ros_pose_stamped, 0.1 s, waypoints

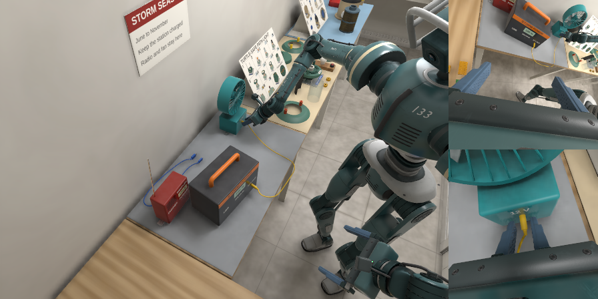R 386 -528 60, 47 -47 -75, -71 -70 -1, 26. L 447 277 359, 22 -76 -61, -78 -52 35, 110. Base. Camera 791 482 1053, -18 -64 -74, -96 28 -1
right_pose: {position: {x: 0.3864, y: -0.5282, z: 0.0603}, orientation: {x: 0.861, y: -0.365, z: 0.329, w: 0.133}}
right_gripper: {position: 0.0260}
left_pose: {position: {x: 0.4466, y: 0.2773, z: 0.3588}, orientation: {x: 0.824, y: -0.359, z: 0.282, w: 0.337}}
left_gripper: {position: 0.1100}
base: {forward: 0.0000, left: 0.0000, turn_left: 0.000}

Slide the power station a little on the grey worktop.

right_pose: {position: {x: 0.3796, y: -0.5158, z: 0.1003}, orientation: {x: 0.862, y: -0.364, z: 0.327, w: 0.134}}
left_pose: {position: {x: 0.4468, y: 0.2772, z: 0.3582}, orientation: {x: 0.824, y: -0.359, z: 0.281, w: 0.337}}
base: {forward: 0.0001, left: -0.0001, turn_left: 0.000}
